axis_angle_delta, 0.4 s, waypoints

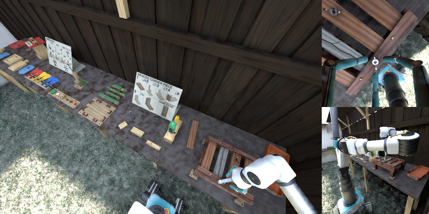R 396 -246 177, 0 0 -100, -99 -11 0, 42, tips 0 -28 200, 24 13 199, -24 14 199. Base. Camera 159 27 987, 49 29 -82, 50 -87 -1

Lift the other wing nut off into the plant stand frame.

position: 0.0 -0.1 -2.0; rotation: 0.00 0.00 -1.00 18.3; gripper: 4.3; thumb: 0.0 0.2 0.0; index: 0.0 0.0 0.0; middle: 0.1 0.0 0.0
base: 0.0 0.0 0.0
